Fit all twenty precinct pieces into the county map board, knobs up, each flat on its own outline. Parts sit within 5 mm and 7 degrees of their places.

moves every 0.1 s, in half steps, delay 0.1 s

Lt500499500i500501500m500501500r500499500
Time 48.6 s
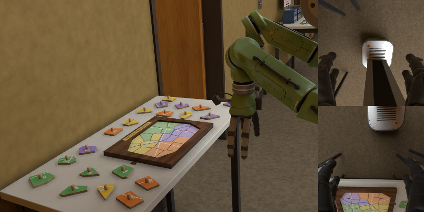C519 R576600549500600500453500412126t518426647i518574647m482574647r482426647e640565517 L550610481500600500547500588126t518574647i518426647m482426647r482574647e594572424

R497500502t500506500i500494500m500494500r500506500 L496500498500498500500t500494500i500506500m500506500r500494500
R491500505t500512500i500489500m500489500r500511500 L489500499500496500500t500488500i500512500m500512500r500488500
R475502517t500511500i500489500m500489500r500511500 L463498498500488500500t500489500i500511500m500511500r500489500
R454506533t500509499i500490499m500490499r500510499 L431498495500476500500t500491500i500511500m500511500r500489500
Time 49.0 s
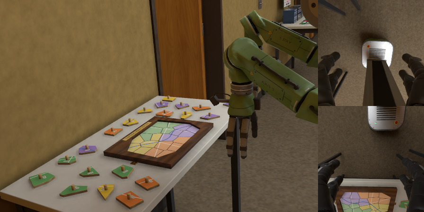C519 R573601550500600500453500412110t518437647i518563647m482563647r482437647e637565518 L546610481500600500543500590109t518563647i518437647m482437647r482563647e593572426

R439508552500498500500t500506500i500489500m500489500r500511500 L399498487500464500500t500494500i500511500m500511500r500489500e466494547
R434510569t500505500i500489500m500489500r500511500 L376496480500454500500t500495500i500511500m500511500r500489500e450484549
R443512580t500505500i500488500m500488500r500512500 L368494473500450503500t500495500i500511500m500511500r500489500e437486546
R462512588t500507500i500489500m500489500r500511500 L372492465500450503500t500493500i500511500m500511500r500489500
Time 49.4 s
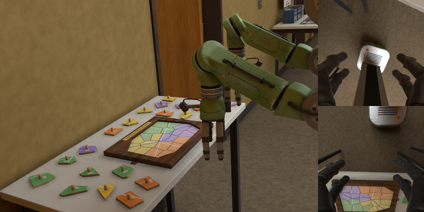C519 R560603564501600499453500412089t518445647i518550647m482550647r482450647e621566528 L521609476501600500512500599089t518555647i518450647m482450647r482550647e582569436

R484510593502498503500t500508500i500489500m500489500r500511500e460500543 L378492460500448503500t500492500i500511500m500511500r500489500e422490530
R505508598t500508500i500488500m500488500r500512500e475490542 L385492460500448503500t500492500i500511500m500511500r500488500e422488523
R525510604t500509500i500488500m500488500r500512500e483490543 L402494462500454503500t500491500i500512500m500512500r500488500
R543510611503498500500t500509500i500488500m500488500r500512500e491492547 L421496467500462503500t500491500i500512500m500512500r500488500
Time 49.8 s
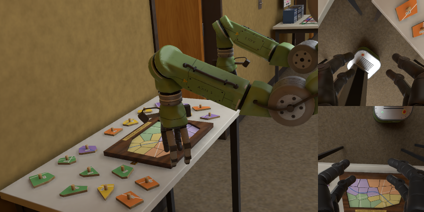C519 R559606586500600499454499411064t518455647i518536647m482536647r482464647e614564538 L495608468502600500474500597065t518545647i518464647m482464647r482536647e564567442

R554510605503498500500t500509500i500495500m500495500r500505500e499494544 L446498476498472504500t500492500i500506500m500506500r500495500
R557510593t500511500i500494500m500494500r500506500 L470498488498484504500t500489500i500506500m500506500r500494500
R549506566t500512500 L489498496500494503500t500488500
R531500537t500503499i500493498m500493498r500507498 Lt500497499i500507498m500507498r500493498
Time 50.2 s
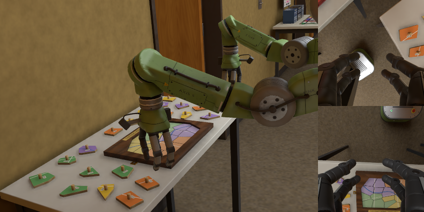C519 R568608606500600499455499411043t518469647i518528647m482528647r482472647e614563547 L487608464501600500461500592043t518531647i518472647m482472647r482528647e558567442

R515500513t500513496i500478493m500478493r500522493 Lt500488496i500521493m500521493r500479493
Rt500501500i500499500m500499500r500501500 Lt500497499i500503499m500503499r500497499
Rt500510499i500491498m500491498r500509498 L500500497t500489498i500509498m500509498r500491498
Rt500498502i500511503m500511503r500489503 Lt500502502i500489503m500489503r500511503
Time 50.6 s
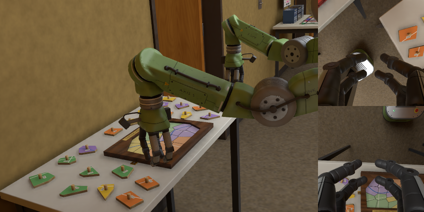C519 R570608608500600500455500411026t518476646i518518645m482518645r482482645e614563547 L487608464500600500461500592024t518523645i518483644m482483644r482517644e558567442

hold
hold
R504498499 Li500496501m500496501r500504501
R506498498 L503498498
